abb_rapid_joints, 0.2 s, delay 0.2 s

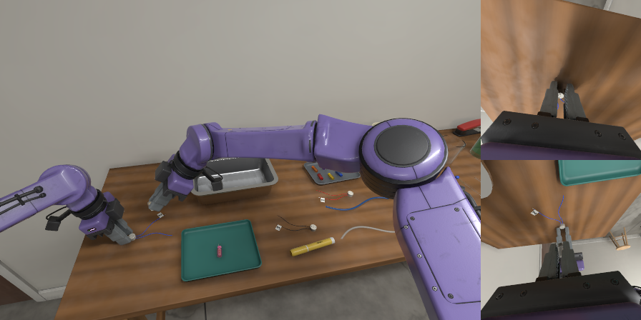R joints 116 11 60 77 140 51 110, 547 109 118, 0 64 -76, -100 -4 -3, 11. L joints 98 52 76 93 -49 -86 -28, 542 212 16, 0 -26 -97, 100 -1 1, 16. Torso joints 679. Base. Head -11 39. Camera 134 -17 557, 76 -15 -63, -20 -98 0
T_ROB_R: MoveAbsJ [115.6,10.9,59.7,76.8,140.2,51.5,110.4], vmax, fine, tool0;
T_ROB_R: g_MoveTo 10.7;
T_ROB_L: MoveAbsJ [97.5,52.2,76.0,93.4,-49.1,-85.6,-28.3], vmax, fine, tool0;
T_ROB_L: g_MoveTo 16.1;
Set_torso [679.3];
Set_base [0.0,0.0,0.0];
Set_head [-11.3,38.8];

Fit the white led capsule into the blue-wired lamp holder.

T_ROB_R: MoveAbsJ [105.6,2.4,61.4,69.8,140.6,43.0,115.4], vmax, fine, tool0;
T_ROB_R: g_MoveTo 6.1;
T_ROB_L: MoveAbsJ [97.6,52.2,76.0,93.4,-49.0,-85.6,-28.3], vmax, fine, tool0;
T_ROB_L: g_MoveTo 11.7;
